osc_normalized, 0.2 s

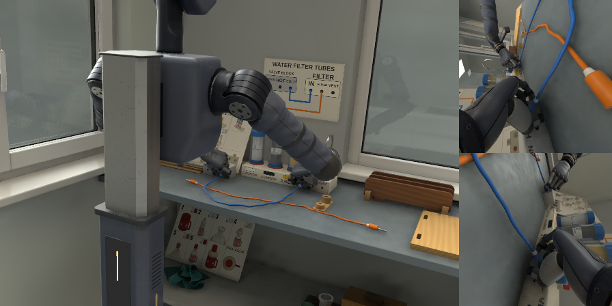R 663 -217 14, 55 6 -83, 1 100 9, 3, tips 20 34 105, 19 59 107, 6 45 62, -10 43 56, -22 42 51. L 601 96 15, 60 -14 -79, 12 99 -8, 3, tips 20 -34 106, 18 -59 107, 6 -45 62, -10 -43 56, -22 -42 51. Base. Camera -972 -686 585, 87 42 -26, 45 -89 5

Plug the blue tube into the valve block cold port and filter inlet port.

[0.022, -0.003, 0.003, 0.000, 0.000, 0.000, 1.00, 0.000, 0.000, 0.000, 0.000, 0.000, 0.000, 0.000, 0.000, 0.000, 0.000, 0.000, 0.000, 0.000, 0.000, 0.000, 0.022, 0.002, -0.001, 0.000, 0.000, 0.000, 1.00, 0.000, 0.000, 0.000, 0.000, 0.000, 0.000, 0.000, 0.000, 0.000, 0.000, 0.000, 0.000, 0.000, 0.000, 0.000, 0.000, 0.000, 0.000]
